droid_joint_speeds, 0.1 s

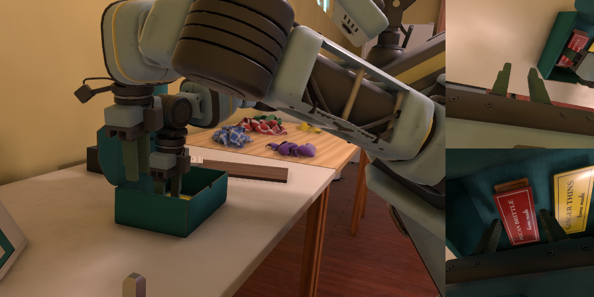R joints 130 -1 -103 67 101 -81 68, 562 47 815, 0 0 -100, -3 -100 0, 66. L joints 153 44 -113 96 -64 81 -133, 539 229 940, -1 -13 -99, 0 -99 13, 30. Torso joints 303. Base. Camera 197 850 1135, 28 -94 -21, -95 -30 6

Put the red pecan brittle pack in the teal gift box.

[0.18, 0.03, 0.17, 0.03, 0.09, -0.22, 0.00, 0.35, 0.00, 0.00, 0.00, 0.00, 0.00, 0.00, 0.00, 0.73, 0.000, 0.000, 0.000, 0.00]
